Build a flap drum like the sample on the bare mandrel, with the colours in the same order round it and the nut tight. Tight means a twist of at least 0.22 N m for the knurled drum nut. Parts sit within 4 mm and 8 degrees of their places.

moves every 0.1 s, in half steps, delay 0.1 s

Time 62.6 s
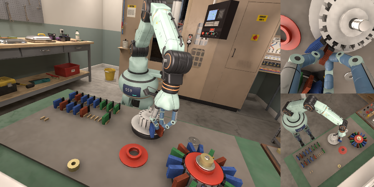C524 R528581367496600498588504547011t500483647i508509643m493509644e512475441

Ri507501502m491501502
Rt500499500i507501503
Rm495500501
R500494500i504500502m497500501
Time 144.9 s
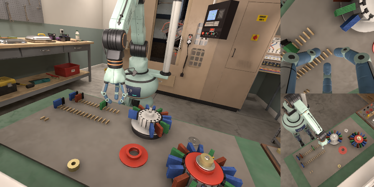C524 R475571394504600502505502400032t500476647i521512647m479512646e486455460

R382510526499444501500
R383512528497444503500
R383512528497444503500
R386510528499444501500
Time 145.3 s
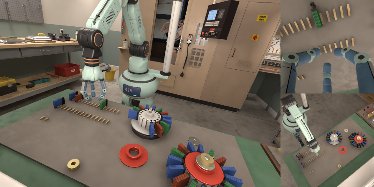C524 R447574401501600502550501413032t500476647i521512647m479512646e474458461

R385510526499444501500
R386512525497444503500
R385510526497444503500
R393510527499448501500
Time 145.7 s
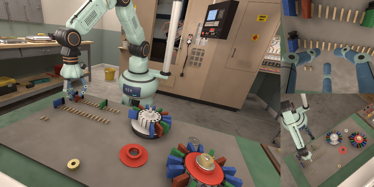C524 R421576407500600501581500442032t500476647i521512647m479512646e462463462

R413514521499458501500
R439516514499470501500
R470516506499484501500
R493512501
